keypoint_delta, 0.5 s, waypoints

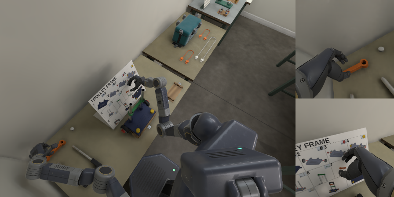R -36 821 551, -60 77 -22, -35 0 94, 34, tips 15 22 125, 24 71 125, 6 72 125, -10 40 66, -22 39 60. L -498 945 149, 5 98 17, 82 5 -57, 32, tips 15 -23 124, 24 -70 126, 6 -70 126, -10 -40 66, -21 -39 60. Base. Camera 1016, 9 87 49, 99 -10 0

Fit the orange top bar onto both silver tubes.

R500500500502500496499500504t500500500i500500500m500500500r500500500l500500500 L501550505506499500499498505t500500500r500500500l500500500 B500500500
